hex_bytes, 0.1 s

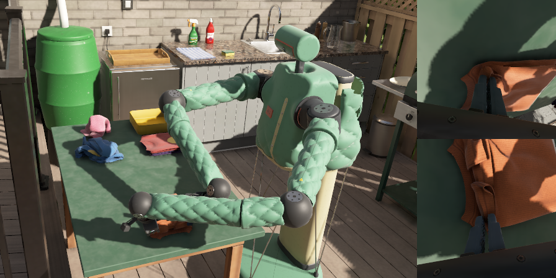R -6 1021 1368, -47 85 22, -38 -42 82, 7. L -139 1021 1310, 14 85 51, -37 -43 82, 3. Base. Camera 1856, 3 44 90, 100 -7 0

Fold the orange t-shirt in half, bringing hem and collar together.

8147D57CE7F77F4816B977F67E57D281A7F67F4BA6800800800
